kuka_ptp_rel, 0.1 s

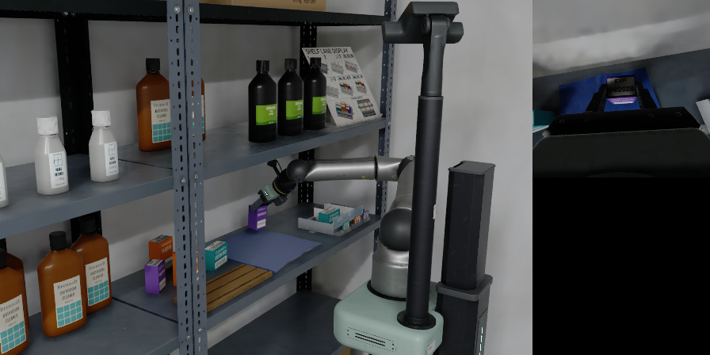R joints 78 79 92 113 65 -53 54, 636 -194 985, 74 -6 -67, -9 -100 -1, 50. Torso joints 517. Base. Camera -510 1388 1554, 56 -79 -23, -82 -58 0

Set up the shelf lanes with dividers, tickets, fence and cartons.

PTP_REL {A1 2.25, A2 0.34, A3 0.39, A4 -1.13, A5 2.18, A6 1.24, A7 -4.07}
GRIP(40.7)
